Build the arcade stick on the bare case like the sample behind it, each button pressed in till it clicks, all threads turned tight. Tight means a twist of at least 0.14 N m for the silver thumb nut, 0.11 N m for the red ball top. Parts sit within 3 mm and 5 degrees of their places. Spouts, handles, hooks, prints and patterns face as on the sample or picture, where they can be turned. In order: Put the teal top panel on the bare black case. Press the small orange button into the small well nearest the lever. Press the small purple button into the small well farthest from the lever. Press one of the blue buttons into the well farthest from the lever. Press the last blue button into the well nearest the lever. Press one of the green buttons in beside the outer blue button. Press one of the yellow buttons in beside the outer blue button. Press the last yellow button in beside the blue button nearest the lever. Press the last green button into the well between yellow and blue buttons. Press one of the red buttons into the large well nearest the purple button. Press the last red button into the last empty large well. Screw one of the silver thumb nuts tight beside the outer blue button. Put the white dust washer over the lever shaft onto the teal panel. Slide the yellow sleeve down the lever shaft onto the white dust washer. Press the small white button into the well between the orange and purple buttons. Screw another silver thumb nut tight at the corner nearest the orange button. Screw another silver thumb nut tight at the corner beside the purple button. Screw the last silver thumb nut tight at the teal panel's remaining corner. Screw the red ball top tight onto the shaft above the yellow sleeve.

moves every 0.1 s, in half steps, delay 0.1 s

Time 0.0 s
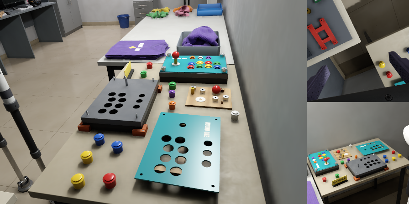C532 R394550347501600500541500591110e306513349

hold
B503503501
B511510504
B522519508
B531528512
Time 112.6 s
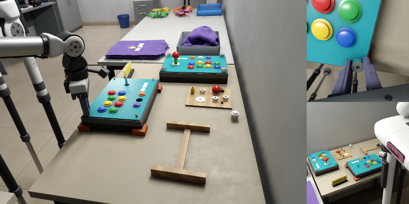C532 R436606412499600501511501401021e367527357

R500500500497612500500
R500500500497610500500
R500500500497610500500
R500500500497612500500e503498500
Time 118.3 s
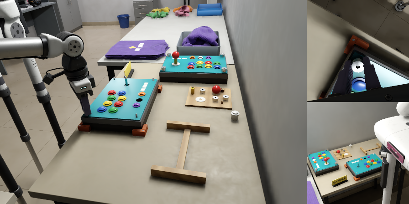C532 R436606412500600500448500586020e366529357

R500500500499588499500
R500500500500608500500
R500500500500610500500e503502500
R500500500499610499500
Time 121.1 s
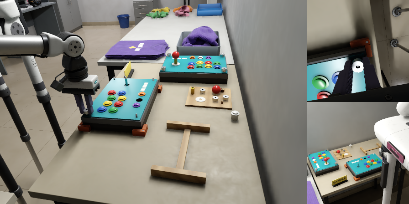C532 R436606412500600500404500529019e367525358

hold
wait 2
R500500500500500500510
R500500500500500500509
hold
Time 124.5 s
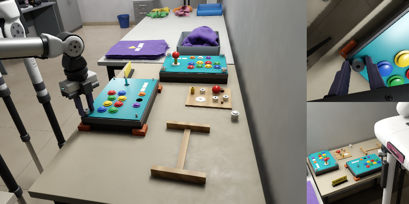C532 R436606412500600500555500584028e366529357

R500500500499390501500
R500500500499390501500
R500500500501388501500e500508500
R500500500501414501500
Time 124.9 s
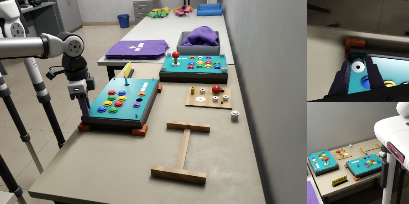C532 R436606412500600500475500597028e366528357

R500500500500458500500
hold
hold
R500500500500502500472
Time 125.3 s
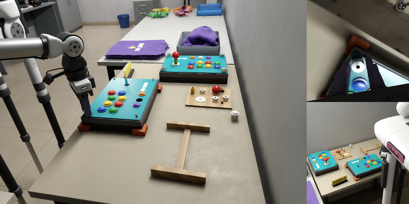C532 R436606412500600500448500585028e366529357

hold
R500500500500500500500
hold
hold
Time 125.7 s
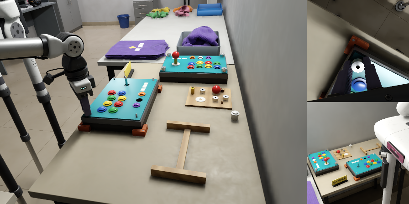C532 R436606412500600500448500586021e366529357

hold
R500500500500524500500
R500500500500570500500
R500500500499600499500
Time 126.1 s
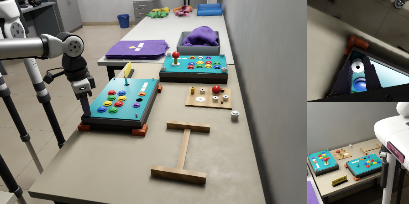C532 R436606412500600500461500592021e366529357

R501500499499610499500
R501500499499612499500
R501500499499610499500e499502499
R501500499499610499500
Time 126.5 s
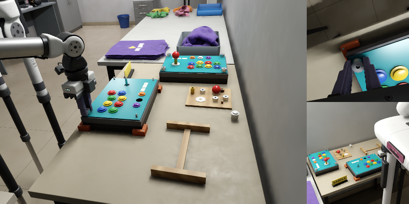C532 R436606412500600500541500591021e366528357

R501500499497612497500
R501500499497612497500
R501500499499610499500
R501500499499610499500
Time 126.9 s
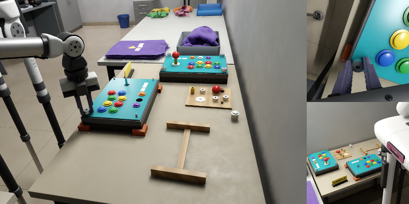C532 R436606412500600500595500531021e367528357

R500500500499612499500
R499500499499612499500e500504500
R499500499499610499500
R500500500499610499500
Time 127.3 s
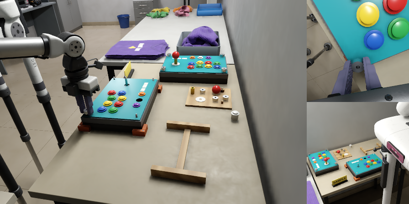C532 R436606412499600500587501451021e367528357

R500500500499612499500
R500500500499612499500
R499500499499612499500
R499502499497610497500
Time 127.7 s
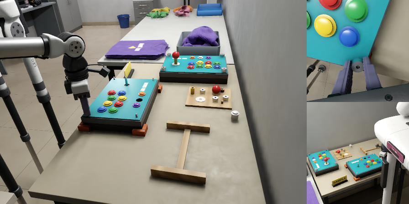C532 R436606412499600501522501402021e367528357

R500502500497610497500
R500502500499612499500
R500502500500612500500
R500502500500610500500
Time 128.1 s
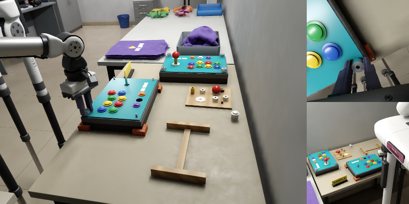C532 R436606412500600501442501418021e367527357

R500502500499610499500e500502500
R500502500499612499500
R500502500500612500500
R500502500500610500500
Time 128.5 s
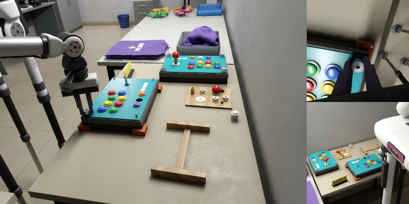C532 R436607412500600500401500488021e367527357

R500502500499610499500
R500502500499586499500
R500502500499542499500
R500502500500512500500
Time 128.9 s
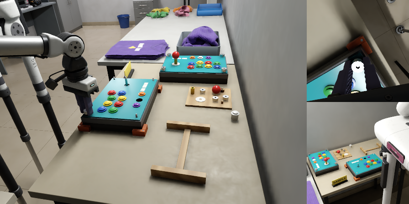C532 R436607412500600500416500554021e367525358

hold
hold
R500502500500498500510
R500502500500498500508
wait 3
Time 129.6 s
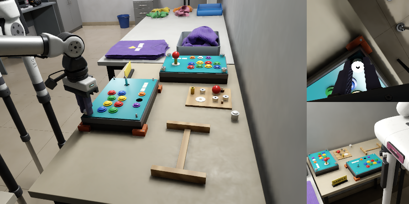C532 R436607412500600500417500556021e367525358

hold
R500498500500476500500
R500498500500432500500
R500498500500400500500e496508498
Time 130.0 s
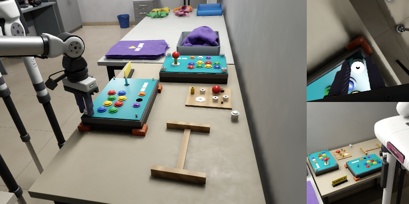C532 R436607412500600500413500549029e367525358

R500500500501390501500
R500500500501388501500
R500500500500388500500
R500500500500388500500
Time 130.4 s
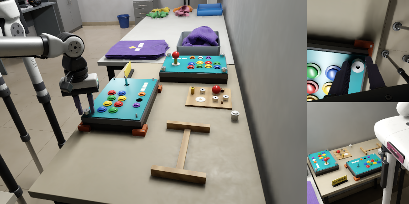C532 R436607412500600501404500473029e367526358

R500500500500390503500
R500500500500390503500
R500500500500388500500e499510499
R500500500500388500500
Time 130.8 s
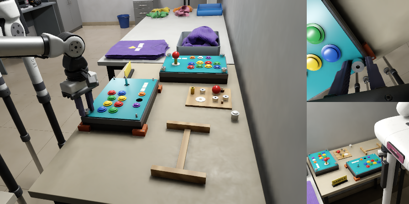C532 R436607412499600500455500411029e367526358

R500500500501390501500
R500502500501390501500
R500500500501388501500
R500500500500388500500
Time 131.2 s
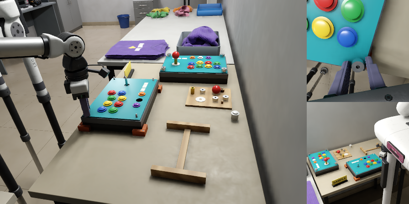C532 R436607412500600500536500407029e367528357

R501500499500390500500e500508500
R500500500500390503500
R500500500500388503500
R500500500500388500500
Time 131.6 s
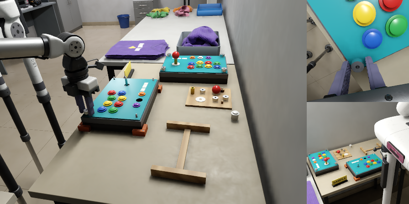C532 R436607412500600500593500464029e367528357

R500500500501390501500
R500500500501390501500
R500500500501388501500e496508498
R500500500500388500500
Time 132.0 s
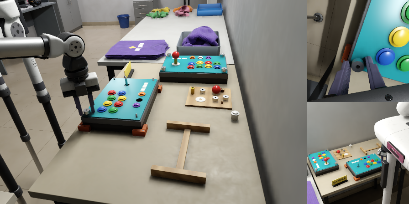C532 R436607412500600500589500545029e367528357

R500500500500390500500
R500500500500390503500
R500500500500388503500
R500500500501388501500
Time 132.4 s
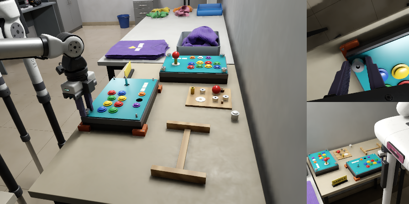C532 R436607412500600500527500596029e366529357

R500500500500390500500
R500500500500414500500e500506500
R500500500500458500500
hold
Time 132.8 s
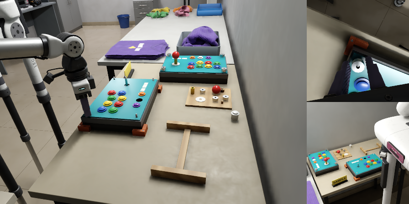C532 R436607412500600500452500588029e366529357

hold
R500500500500500500471
hold
hold
hold
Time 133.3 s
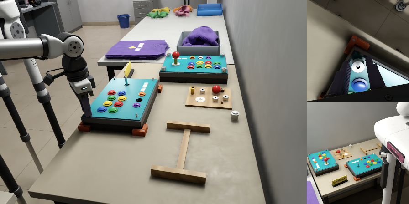C532 R436607412501600500448500585022e366529357

hold
hold
R500500500500526500500
R500500500500570500500
R500500500500600500500
